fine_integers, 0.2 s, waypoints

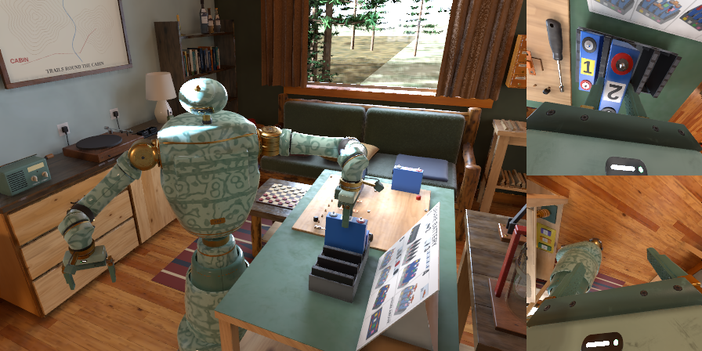R 374 -429 50, -9 0 -100, 0 -100 0, 110. L 477 388 187, 0 -1 -100, 76 -65 0, 36. Base. Camera 1363 -123 802, -88 23 -41, 26 97 -2
37446,-42932,4983,31339,13,-1447,11000,47700,38763,18683,28489,13053,-83,3578,0,0,0

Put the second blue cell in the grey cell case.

37387,-42950,5000,31345,13,-1436,11000,47593,38806,18512,28485,13054,-81,2574,-3,-5,-1
